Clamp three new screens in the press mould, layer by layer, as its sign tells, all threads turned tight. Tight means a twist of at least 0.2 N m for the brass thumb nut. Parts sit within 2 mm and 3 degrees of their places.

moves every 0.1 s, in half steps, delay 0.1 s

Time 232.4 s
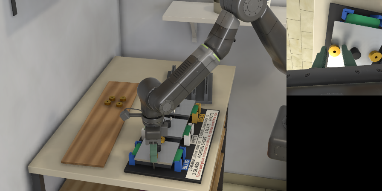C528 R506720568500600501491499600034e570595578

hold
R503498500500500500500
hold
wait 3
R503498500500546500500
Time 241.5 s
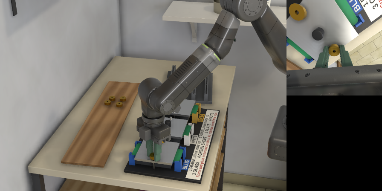C528 R506720568500600500556500417024e570595579

R503498500500610500500
R503498500500612500500
R503498500500612500500
R503498500500610500500
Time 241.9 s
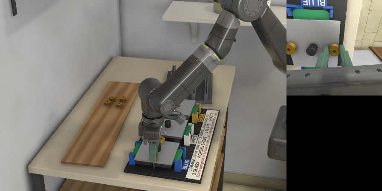C528 R506720568500600500476500403024e570595578

R503498500500610500500
R502498499500610500500
R502498499500610500500
R502498499500610500500
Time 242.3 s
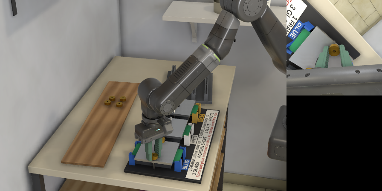C528 R506720568500600501412500452024e570595578

R502498499500610500500
R502498499498610501500
R502498499498610501500
R502498499500610500500
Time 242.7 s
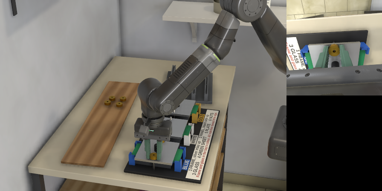C528 R506720568500600500406500533024e570595578

R502498499500602500510
R502498499498564501500
R502498499498524501500
hold
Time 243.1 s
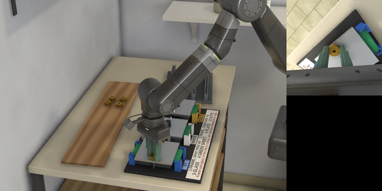C528 R506720568500600500440500580024e570595578

R502498499500500500500
hold
hold
R503498503
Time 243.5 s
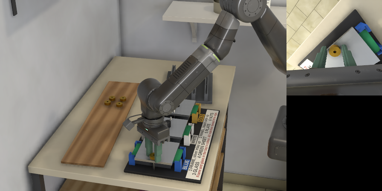C528 R506720567501600500441500581034e570595578

hold
hold
hold
R501498502500454500500
R501498502500408500500
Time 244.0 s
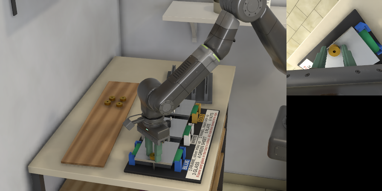C528 R506720568501600500441500581034e570595578

R503498500498390501500
R503498500498390501500
R503498500500390500500
R501498502500390500500
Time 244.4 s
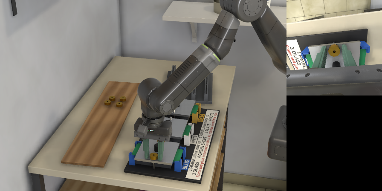C528 R506720568500600500402500518034e570595578

R501498502500390500500
R501498502500390500500
R503498500500390500500
R503498500500390500500
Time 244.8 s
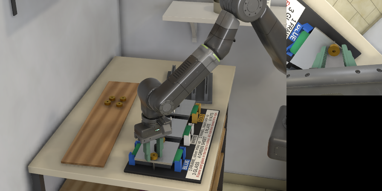C528 R506720568500600500420500440034e570595578

R503498500500390500500
R503498500500388500500
R503498500498388501500
R501498502498390501500
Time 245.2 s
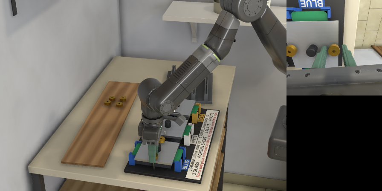C528 R506720568500600500492500400034e570595578

R501498502500390500500
R501498502500390500500
R503498500500390500500
R503498500500390500500
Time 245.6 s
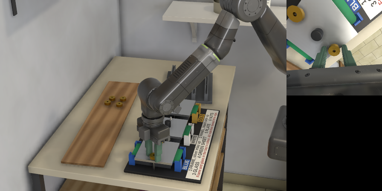C528 R506720568500600500568500427034e570595579

R503498500501390502500
R501498502501390502500
R501498502500390500500
R501498502500390500500
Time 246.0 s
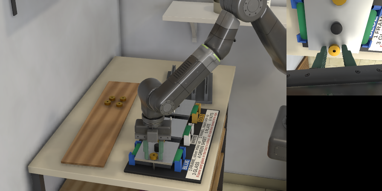C528 R506720568500600500600500501034e570595578

R503498500500390500500
R503498500500390500500
R503498500500390500500
R503498503500390500500
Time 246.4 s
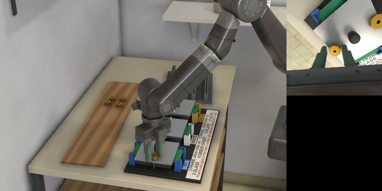C528 R506720568500600500566500575034e570595578

R504498502500390500500
R503498500498396501466
R503498500498436501500
R501498502500478500500
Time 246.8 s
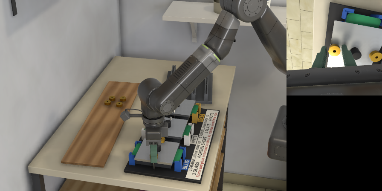C528 R506720568500600500491500600034e570595578

hold
hold
hold
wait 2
R500498500500546500500
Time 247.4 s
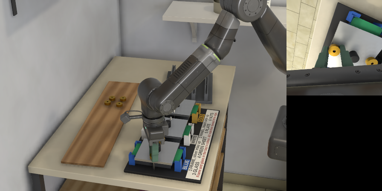C528 R506720568500600500481500598026e570595578

R500500500500594500500
R500498500500610500500
R500498500500612500500
R500498500500612500500
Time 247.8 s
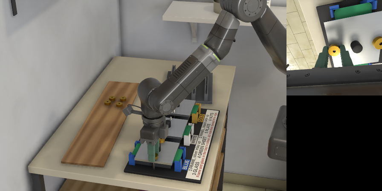C528 R506720568501600500544500590026e570595578

R500498500500612500500
R500500500500612500500
R500500500500612500500
R501498502500612500500
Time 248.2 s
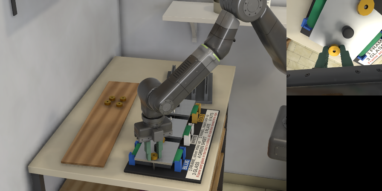C528 R506720568500600500596500528026e570595579

R501498502500612500500
R503498500500612500500
R502498499500610500500
R502500499500610500500
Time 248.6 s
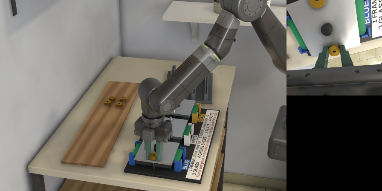C528 R506720568500600500585500447026e570595579

R503500500500610500500
R503498500500610500500
R503498500500610500500
R503498500500610500500
